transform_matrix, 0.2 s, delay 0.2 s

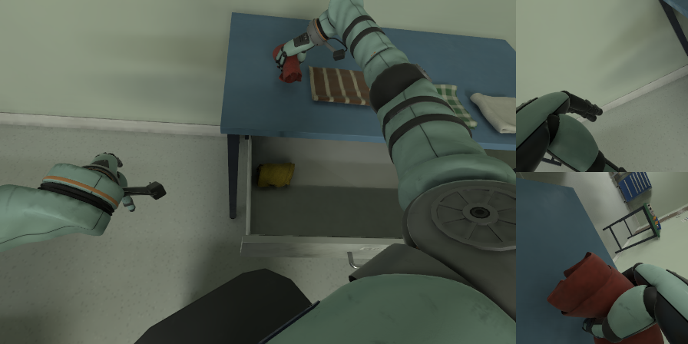R 638 -467 849, 20 -9 -98, 42 91 0, 14, tips 12 24 105, 18 50 105, 4 52 106. L 450 49 863, 9 0 -100, -100 1 -9, 81, tips 13 11 103, 18 -88 105, 3 -89 106. Base. Head -30 50. Camera 155 -40 1296, 40 -32 -86, -49 -87 9
right matrix: -0.885 0.421 0.199 0.638 0.410 0.907 -0.092 -0.467 -0.220 0.000 -0.976 0.849; gripper: 0.014; thumb: 0.012 0.024 0.105; index: 0.018 0.050 0.105; middle: 0.004 0.052 0.106
left matrix: -0.007 -0.996 0.092 0.450 -1.000 0.006 -0.004 0.049 0.004 -0.092 -0.996 0.863; gripper: 0.081; thumb: 0.013 0.011 0.103; index: 0.018 -0.088 0.105; middle: 0.003 -0.089 0.106
base: 0.000 0.000 0.000
head: -0.524 0.873

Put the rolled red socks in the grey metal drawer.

right matrix: -0.885 0.420 0.199 0.633 0.411 0.907 -0.090 -0.464 -0.218 0.002 -0.976 0.883; gripper: 0.000; thumb: 0.012 0.028 0.104; index: 0.017 0.048 0.104; middle: 0.004 0.049 0.105
left matrix: -0.006 -0.996 0.092 0.450 -1.000 0.006 -0.004 0.049 0.004 -0.092 -0.996 0.863; gripper: 0.080; index: 0.018 -0.089 0.104
base: 0.000 0.000 0.001
head: -0.523 0.873
